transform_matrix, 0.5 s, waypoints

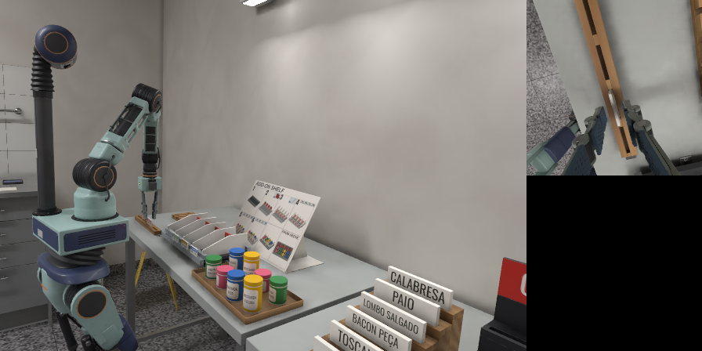R 388 260 928, 0 0 -100, 98 -20 0, 28. Base. Camera -477 -1231 1382, 74 66 -14, 67 -74 5
matrix: 0.204 0.979 -0.004 0.388 0.979 -0.204 -0.003 0.260 -0.003 -0.003 -1.000 0.928; gripper: 0.028
base: 0.000 0.000 0.000

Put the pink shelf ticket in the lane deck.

matrix: 0.203 0.979 -0.001 0.388 0.979 -0.203 -0.001 0.260 -0.001 -0.001 -1.000 0.916; gripper: 0.016
